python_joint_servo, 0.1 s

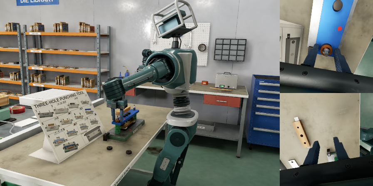R joints 99 85 -89 133 -82 97 -42, 310 -330 268, 0 0 -100, -100 2 0, 36. L joints 61 64 -83 134 -110 81 -21, 305 203 118, 0 -9 -100, -100 2 0, 39. Torso joints 473. Base. Camera -254 1420 561, 32 -92 -21, -94 -34 2
right.servo_j([1.731, 1.490, -1.548, 2.313, -1.440, 1.695, -0.725])
right.gripper.move(0.036)
left.servo_j([1.070, 1.109, -1.442, 2.340, -1.922, 1.405, -0.359])
left.gripper.move(0.039)
torso.move(0.473)
base.move(0.000, 0.000, 0.000)

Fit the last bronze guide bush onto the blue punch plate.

left.servo_j([1.127, 1.144, -1.393, 2.372, -1.831, 1.462, -0.373])
